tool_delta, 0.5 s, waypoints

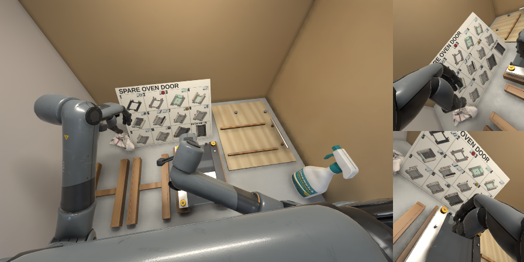R -41 569 295, 3 100 5, -8 -4 100, 5, tips 17 35 124, 25 58 125, 6 54 124, -14 43 57. L -281 460 343, 0 100 0, -30 0 -95, 25, tips 17 -26 123, 25 -68 124, 6 -68 124, -13 -41 67. Base. Camera 658, 0 82 57, 100 0 0

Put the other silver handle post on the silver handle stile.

R525486501499501493495t502509498i499493498m500499499r500500500 L500500500500500501501t499500500i500500500m500499500r500500500 B500500500
